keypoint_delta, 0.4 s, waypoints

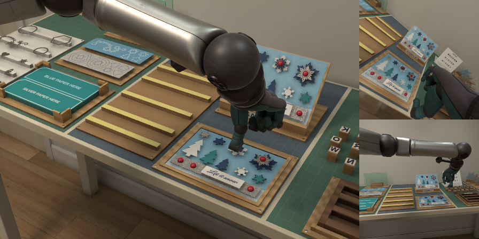R 111 513 657, -1 100 -3, 54 3 84, 31, tips 16 16 107, 16 79 108, 6 44 74, -10 40 66, -21 39 60. Base. Camera 644, -1 58 81, 100 2 0

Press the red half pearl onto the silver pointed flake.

R497496493496499496500500504t500500500i500500499m500500499r500500499l500500500 B499500500
